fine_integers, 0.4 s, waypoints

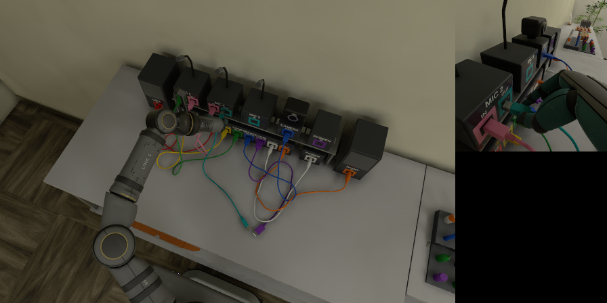R 616 153 149, 63 3 -78, 4 -100 0, 3, tips 13 28 104, 16 49 106, 5 38 53. Base. Camera 162 -66 1000, 39 17 -91, 38 -93 -1
61558,15329,14916,-29476,-620,-10394,302,1340,2806,10402,1606,4929,10560,540,3808,5279,0,0,0

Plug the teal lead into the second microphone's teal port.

62036,15272,14910,-29479,-622,-10393,0,1592,3840,10056,1477,3867,10145,538,3805,5286,-5,-30,1
